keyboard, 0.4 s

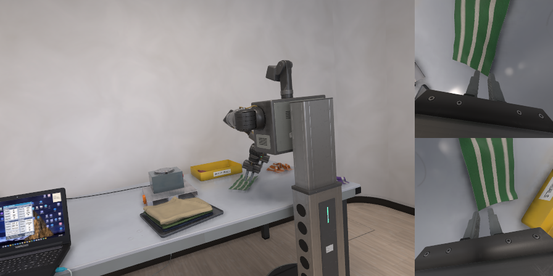R 324 479 1754, -33 93 15, -85 -36 39, 20. L 212 479 1516, -32 93 15, 85 36 -40, 20. Base. Camera 545, -1 12 99, 99 11 0

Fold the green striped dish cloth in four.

R> a4 r10 w3 k2 l4 L> a5 r11 w3 k2 l3
